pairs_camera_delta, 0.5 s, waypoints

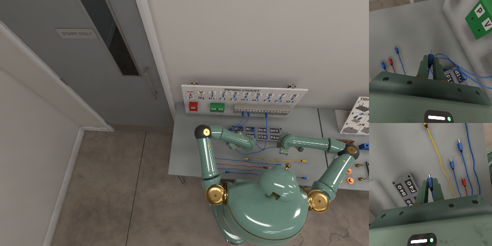R 644 169 1384, 30 35 89, -26 92 -28, 13. L 273 100 1403, -45 -8 89, 64 -73 26, 13. Base. Camera 1520, -8 -40 -91

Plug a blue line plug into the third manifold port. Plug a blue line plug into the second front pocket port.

R: position x=-65 y=-50 z=+27 rotation rx=+11.6 ry=-23.4 rz=+18.0 grip=-13 | L: position x=+77 y=-42 z=-12 rotation rx=+3.2 ry=+12.3 rz=+29.0 grip=-13 | base forward=+0 left=+0 turn_left=+0.0
